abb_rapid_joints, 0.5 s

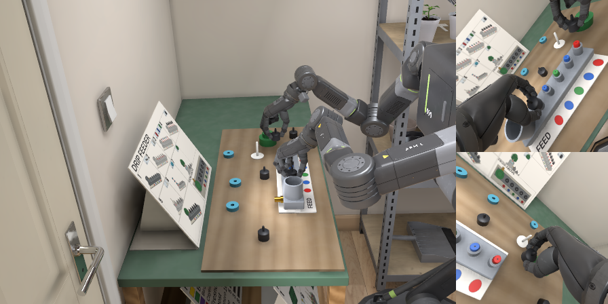R joints 17 31 9 113 31 -92 5, 464 -368 92, 0 0 -100, 100 -1 0, 23, tips 15 26 124, 24 64 125, 6 65 125, -10 42 56, -22 41 51. L joints 75 7 -89 98 39 -76 69, 434 -124 82, 0 0 -100, -89 45 0, 28, tips 16 -24 125, 24 -66 125, 7 -67 125, -10 -43 56, -22 -42 51. Torso joints 298. Base. Camera 566 1095 843, 4 -87 -49, -100 -1 -7
T_ROB_R: MoveAbsJ [16.9,30.7,8.6,112.8,31.0,-91.6,4.8], vmax, fine, tool0;
T_ROB_R: g_MoveTo 23.4;
T_ROB_R: Set_thumb [15.3,26.1,124.0];
T_ROB_R: Set_index [24.2,63.9,125.2];
T_ROB_R: Set_middle [6.2,65.2,124.9];
T_ROB_R: Set_ring [-10.0,42.4,56.3];
T_ROB_R: Set_little [-21.7,41.4,51.4];
T_ROB_L: MoveAbsJ [74.6,6.7,-89.5,97.9,38.8,-75.5,68.5], vmax, fine, tool0;
T_ROB_L: g_MoveTo 28.0;
T_ROB_L: Set_thumb [16.2,-23.6,124.6];
T_ROB_L: Set_index [23.9,-66.2,125.2];
T_ROB_L: Set_middle [7.2,-67.1,125.2];
T_ROB_L: Set_ring [-9.8,-42.9,55.9];
T_ROB_L: Set_little [-21.8,-41.6,51.1];
Set_torso [298.3];
Set_base [0.0,0.0,0.0];

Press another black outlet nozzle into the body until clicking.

T_ROB_R: MoveAbsJ [19.3,28.4,0.9,124.6,36.6,-99.9,4.7], vmax, fine, tool0;
T_ROB_R: g_MoveTo 8.5;
T_ROB_R: Set_thumb [16.9,42.8,119.2];
T_ROB_R: Set_index [22.9,56.1,123.1];
T_ROB_R: Set_middle [5.9,57.4,122.1];
T_ROB_R: Set_ring [-10.5,41.9,56.7];
T_ROB_R: Set_little [-21.0,40.6,52.1];
T_ROB_L: MoveAbsJ [78.7,12.7,-86.4,102.1,43.9,-77.1,66.5], vmax, fine, tool0;
T_ROB_L: g_MoveTo 55.8;
T_ROB_L: Set_thumb [15.0,-11.6,124.6];
T_ROB_L: Set_index [23.9,-82.6,125.2];
T_ROB_L: Set_middle [6.0,-82.3,125.2];
T_ROB_L: Set_ring [-9.7,-38.4,62.7];
T_ROB_L: Set_little [-21.0,-39.7,58.4];
Set_base [0.0,0.2,0.0];
